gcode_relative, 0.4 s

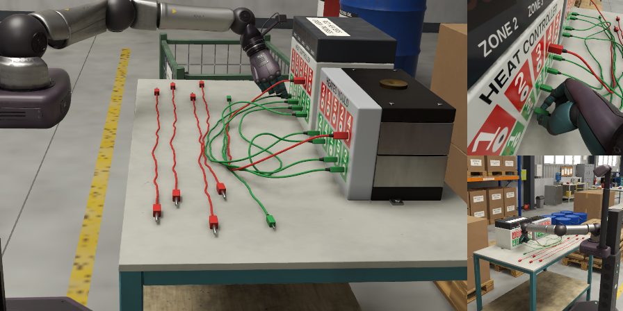R 731 240 58, 51 16 -84, 1 -98 -17, 0, tips 15 37 123, 16 58 125, 7 45 63, -10 43 56, -22 42 51. Base. Camera 357 -1601 574, 12 93 -36, 99 -11 5

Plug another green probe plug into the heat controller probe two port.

G91 G1 X16.3 Y3.2 Z1.9
M100 (thumb) 0.6 10.7 -7.6
M100 (index) 2.1 -9.4 -7.6
